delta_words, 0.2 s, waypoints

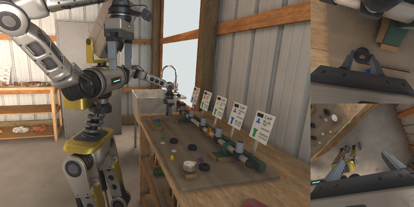R -101 31 619, 0 100 0, -20 0 -98, 110. L 113 437 1514, 0 100 0, 22 0 -97, 45. Base. Camera 499, 1 23 97, 100 -2 0

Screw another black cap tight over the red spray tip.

R right 0 L right 9 up 46 near 8 tipaway 0 close 9 B500500500
